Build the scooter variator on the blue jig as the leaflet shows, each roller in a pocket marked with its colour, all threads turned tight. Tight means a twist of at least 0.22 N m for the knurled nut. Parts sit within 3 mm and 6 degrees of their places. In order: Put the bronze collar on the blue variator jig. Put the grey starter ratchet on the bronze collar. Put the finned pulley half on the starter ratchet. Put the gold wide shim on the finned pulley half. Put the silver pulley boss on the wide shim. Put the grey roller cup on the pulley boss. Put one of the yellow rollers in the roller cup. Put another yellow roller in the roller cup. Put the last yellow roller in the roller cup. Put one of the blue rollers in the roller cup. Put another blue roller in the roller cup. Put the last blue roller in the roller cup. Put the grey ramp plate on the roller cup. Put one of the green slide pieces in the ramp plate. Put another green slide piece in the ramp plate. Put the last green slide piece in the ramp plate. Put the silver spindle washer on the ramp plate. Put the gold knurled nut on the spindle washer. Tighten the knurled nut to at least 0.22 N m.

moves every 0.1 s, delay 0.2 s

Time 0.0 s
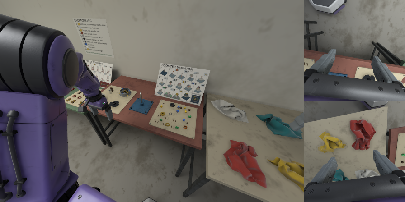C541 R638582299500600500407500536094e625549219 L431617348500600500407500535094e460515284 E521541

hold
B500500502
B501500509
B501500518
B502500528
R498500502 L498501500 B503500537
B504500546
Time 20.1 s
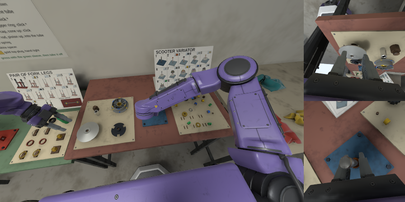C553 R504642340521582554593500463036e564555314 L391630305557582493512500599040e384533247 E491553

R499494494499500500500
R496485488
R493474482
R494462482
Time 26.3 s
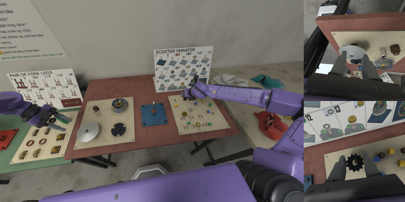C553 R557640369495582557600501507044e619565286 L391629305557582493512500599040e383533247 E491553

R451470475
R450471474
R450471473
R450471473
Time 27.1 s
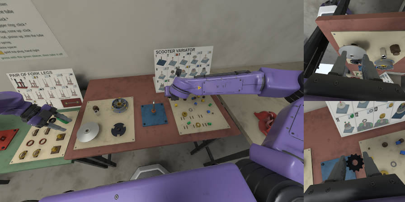C553 R524618351496582557600500507044e605550295 L391630305557582493512500599040e384533247 E491553

R451488474
R462496479
R475501487
R489503494
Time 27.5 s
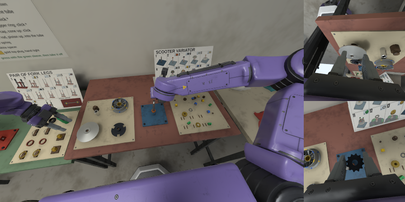C553 R507612342496582557600500507044e591542301 L391630305557582493512500599040e384533247 E491553

R496503498
hold
R500501500
hold
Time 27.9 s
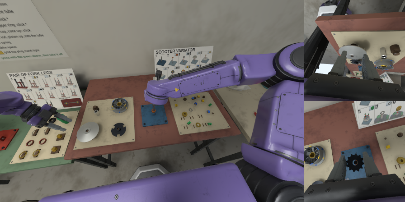C553 R503613339496582557600500507044e585541303 L391629305557582493512500599040e384533247 E491553

hold
hold
R501502500
R501504500
R500508500
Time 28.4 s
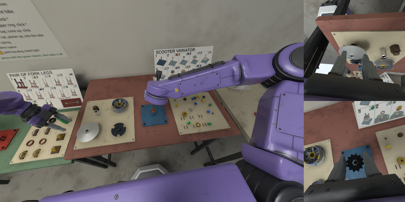C553 R503613339496582557600500507044e585541303 L391630305557582493512500599040e384533247 E491553

R500511500
R500518499
R500524500500499500500
R501533500
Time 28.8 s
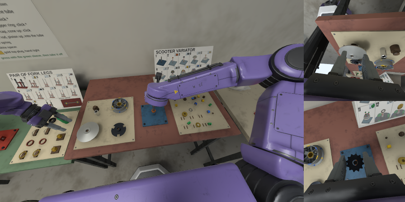C553 R503616340496582557600500507044e584542304 L391630305557582493512500599040e384533247 E491553

R501539500
R500542499500500500500
R500542500
R500536500
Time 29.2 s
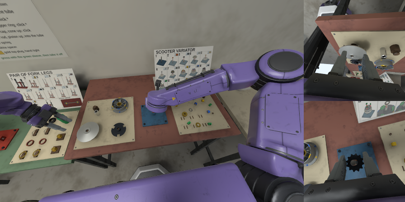C553 R503628340495582557600500508044e582547307 L391630305557582493512500599040e384533247 E491553

R500528500
R501516499
hold
hold
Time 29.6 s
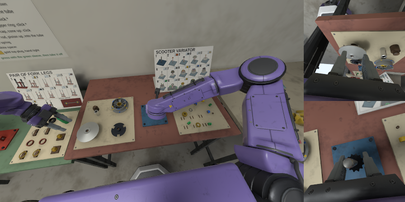C553 R503640340496582557600500508044e579553311 L391630305557582493512500599040e384533247 E491553

R500500500
hold
R500500500500500500512 L500501500
L500507500
L500514500
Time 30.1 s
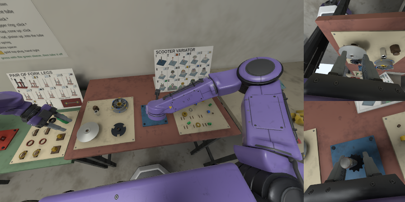C553 R503641340495582557600500508044e578554311 L391630305557582493512500599040e384533247 E491553

L500520500
L500521500
R500496497 L500519500
R501489492 L501515500
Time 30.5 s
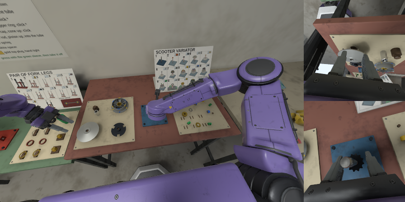C553 R503641339495582557600500508056e578554311 L391634305557582493512500599040e383535249 E491553

R501477484 L500509499
R502467479 L500504499
R501456479
R500450483500499500500
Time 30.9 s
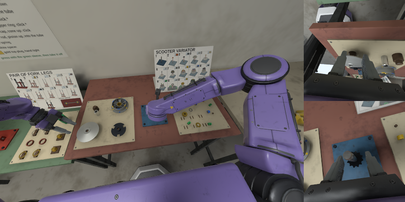C553 R503636336495582557600500508056e579552310 L392639305557582493512500599040e381538250 E491553

R490452487500494500500
R477462488499488499484
R460480484500479499500
R446497480500472499500
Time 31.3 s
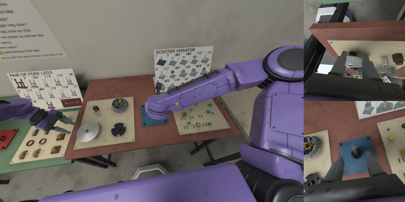C553 R502620330493582557599500512056e583544306 L391639305557582493512500599040e381538251 E491553

R439510476500467500500
R437516475499465501500
R438519474499465501500
R438519473500465501500
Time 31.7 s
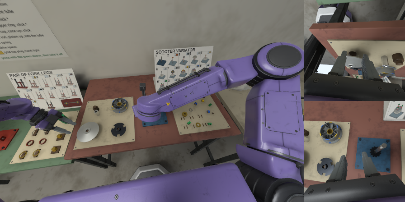C553 R484618323476582552590499543040e576543307 L391640305557582493512500599040e381538251 E491553

R438520473500465501500
R438520472500465501500
R439520472500466501500
R440519472500466501500
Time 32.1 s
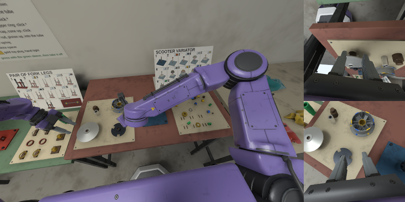C553 R462625314457582537565499576040e563549312 L391639305557582493512500599040e381538251 E491553

R444519474499468501500
R450519476499470501500
R462519482500477501500
R475518488500485501500
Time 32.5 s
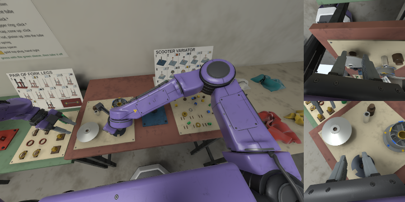C553 R441632304446583517530500595040e549557314 L391640305557582493512500599040e381538251 E491553

R488516494500493501500
R496513497
R500508500500499501500
hold
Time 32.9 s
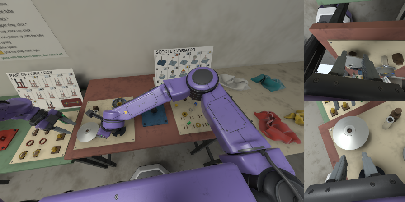C553 R433638300444582507513500599040e541564313 L391640305557582493512500599040e381538251 E491553

hold
R500500500
hold
R500501500 L501500500
R498503500 L502503500
R495506500 L505507499
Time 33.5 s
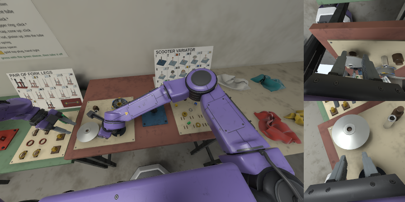C553 R433639300443582507512500599040e541565314 L391640305557582493512500599040e381538251 E491553

R491511500 L508513499500501500500
R488516500 L511517498
R487518501 L511518498
R487517501 L511516498
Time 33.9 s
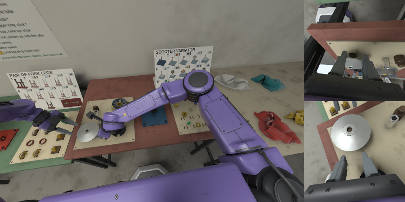C553 R431642300443582507512500599040e539566313 L393642305557582493513500599040e381539251 E491553

R489514501 L509513499
R492512500 L509511499
R496507501 L506507499
hold
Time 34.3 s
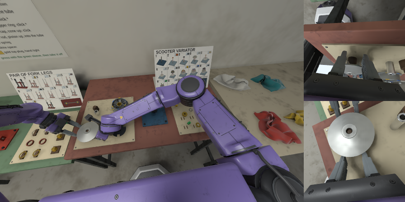C553 R426648300443582507512500599040e534571312 L397648304557582492513500599040e381541253 E491553

hold
R500500500
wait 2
R500498500 L500498500
R500495500 L500495500
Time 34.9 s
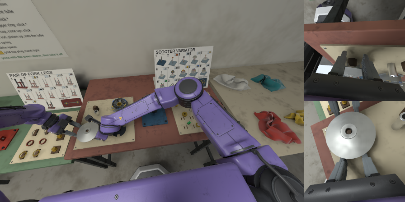C553 R425649301443582507512500599040e533572312 L398649304557582493513500599040e380542254 E491553

R500489500 L500489500
R501484500 L500484500
R500477500 L500477500
R500474499 L501474500
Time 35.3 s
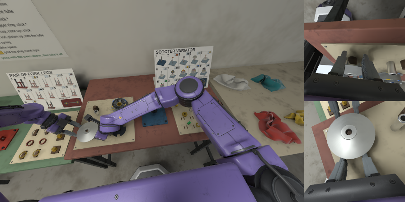C553 R425647301443582507512500599040e533572311 L398647304557582493513500599040e381541253 E491553

R500474500 L501474500500500500500
R501478500 L503478500
R504483501 L505484501
R508488503 L509489503
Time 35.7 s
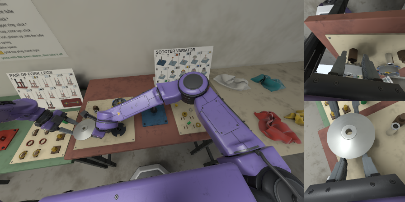C553 R426639301443582507513500599040e535567312 L398639305557582493513500599040e382536250 E491553

R514490505 L515491505e508492504
R519491508 L521491508500500500500
R526491510 L528490510
R532490512 L533489512
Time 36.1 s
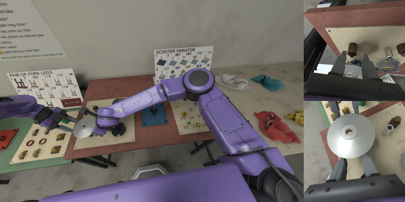C553 R429634302443582507512500599040e538564312 L401635306557582493513500599040e384533249 E491553

R535488513e536486504 L537488513
R537487514e539487503 L539488514
R538487514 L540487514
R539487514 L540487514
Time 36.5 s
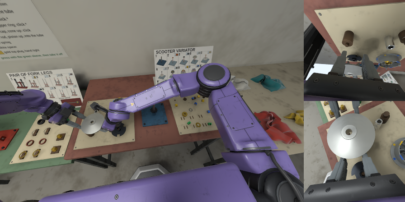C553 R440631306443582507513500599040e549561314 L412631310556582493513500599041e388530252 E491553

R539488514 L540487514
R539487514 L540487514
R539487514 L540487514
R539487515 L540487515
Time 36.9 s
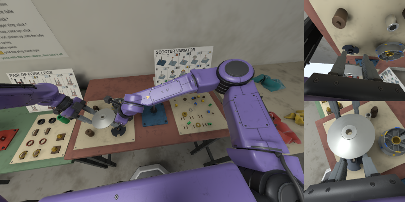C553 R453627311443582507513500599040e563557314 L426627315556582493513500599041e393527255 E491553

R539488515 L540487515
R539488515 L540487515e520493512
R539488514 L540486514e521493512
R539487514 L540486514e522494512
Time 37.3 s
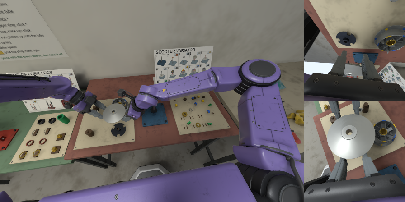C553 R467622316443582507513500599040e578556312 L440622320556582493513500599041e399524259 E491553

R539487514 L540487514
R539488515 L540488515
R539488515 L540488515
R539489515 L540488515
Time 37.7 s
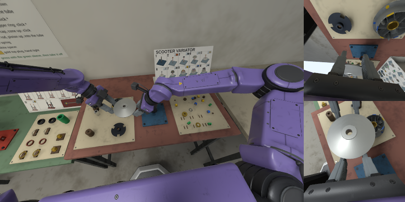C553 R481617321443582507513500599040e592556306 L453618325556582493513500599041e406522263 E491553

R540491514 L540490514
R540492514 L541492514
R540495515 L541494515
R540496515 L540495515e525503515
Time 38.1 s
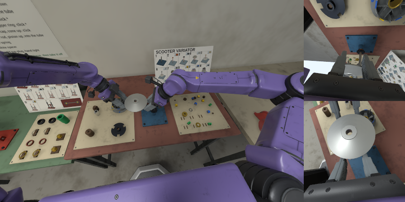C553 R495614327443582507513500599040e605558299 L467614330556582493513500599040e413522268 E491553

R537498514 L537497514e525504514
R533499512 L533498512
R527500510 L527499510
R521500508 L522499508
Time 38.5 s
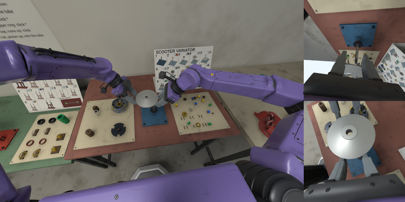C553 R508612332443582507513500599040e614561291 L481613336556582492513500599040e422523273 E491553

R514500506 L515500505
R509499504 L510499503
R505499502 L505499502
hold
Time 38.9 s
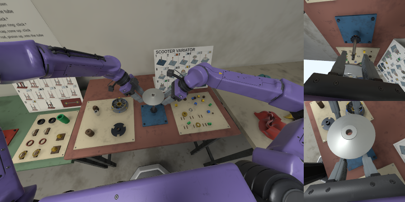C553 R516612334443582507512500599040e618563286 L488613338556582493513500599041e427524276 E491553

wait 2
R499502500 L499501499
R499504499 L500503499
R499508499 L500506499
R499511499 L500509500
